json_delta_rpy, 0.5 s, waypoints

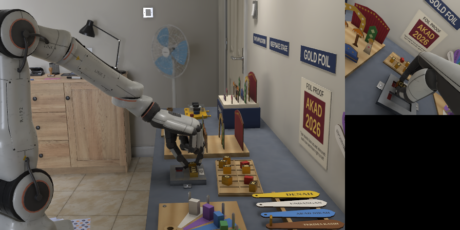R 560 177 844, 20 -5 -98, 92 -33 21, 6, tips 21 48 176, 22 86 178, 10 65 89, -14 61 79, -31 59 72. Base. Camera 86 -990 1298, 33 92 -23, 94 -34 -3

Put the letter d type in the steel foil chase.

{"arm": {"position": {"x": -2.8, "y": 1.2, "z": -2.4}, "rotation": {"roll": 0.5, "pitch": 1.9, "yaw": 0.0}, "grip": 0.00, "thumb": {"thumb_x": 2.8, "thumb_y": 25.6, "thumb_z": -9.3}, "index": {"index_x": 5.0, "index_y": -25.8, "index_z": -9.5}, "middle": {"middle_x": -0.1, "middle_y": -0.8, "middle_z": 0.7}, "ring": {"ring_x": -0.2, "ring_y": 0.4, "ring_z": -0.3}, "little": {"little_x": 0.6, "little_y": 0.0, "little_z": 0.0}}}
